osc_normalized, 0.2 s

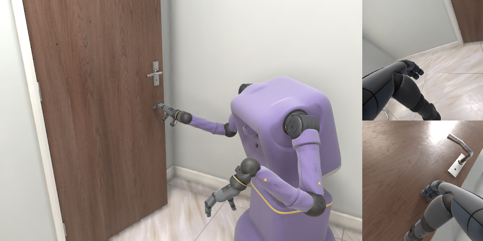R 608 -578 755, 48 -70 -53, 37 -38 85, 83, tips 17 -11 104, 26 92 107, 7 92 107. L 562 393 715, 0 0 -100, -100 0 0, 83, tips 17 11 104, 26 -92 107, 7 -92 107. Camera 948 1339 1481, -23 -90 -37, -97 25 -1

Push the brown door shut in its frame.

[0.110, -0.177, -0.002, -0.002, -0.016, 0.011, -1.00, 0.000, 0.000, 0.000, 0.000, 0.000, 0.000, 0.000, 0.000, 0.000, 0.000, 0.000, 0.000, 0.000, 0.000, 0.000, -1.00, 0.000, 0.000, 0.000, 0.000, 0.000, 0.000, 0.000, 0.000, 0.000]
